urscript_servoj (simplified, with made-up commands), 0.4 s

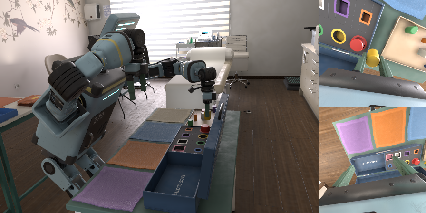R joints 158 42 -89 109 -53 106 -108, 390 -186 367, 0 0 -100, 0 100 0, 110. L joints 129 30 -99 75 -81 89 -129, 609 203 145, -1 1 -100, -12 99 1, 35. Torso joints 377. Base. Camera 796 -1159 654, -30 90 -32, 95 29 -7
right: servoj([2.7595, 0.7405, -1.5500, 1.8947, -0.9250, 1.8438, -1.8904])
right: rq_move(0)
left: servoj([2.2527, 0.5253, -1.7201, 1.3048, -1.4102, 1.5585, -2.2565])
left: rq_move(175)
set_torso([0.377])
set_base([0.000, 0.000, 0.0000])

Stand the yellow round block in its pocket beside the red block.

right: servoj([2.7601, 0.7404, -1.5495, 1.8936, -0.9248, 1.8442, -1.8909])
left: servoj([2.2563, 0.3477, -1.7269, 1.2389, -1.3810, 1.5404, -2.2321])
left: rq_move(188)
